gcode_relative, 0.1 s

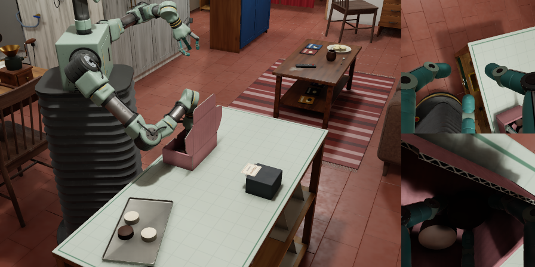R 481 -56 32, 9 16 -98, 57 80 18, 60, tips 0 -38 146, 33 18 147, -33 19 147. L 472 349 333, 45 13 -88, 88 -25 41, 50, tips 0 33 147, 29 -17 147, -29 -16 147. Base. Camera 476 -1827 1097, 1 86 -50, 100 -2 -1

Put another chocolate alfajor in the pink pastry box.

T1 G91 G1 X-0.2 Y-0.8 Z19.1 A-0.2 B-0.9 C0.0 S61.2
T2 G91 G1 X0.0 Y0.0 Z0.0 A0.0 B0.0 C0.0 S50.2
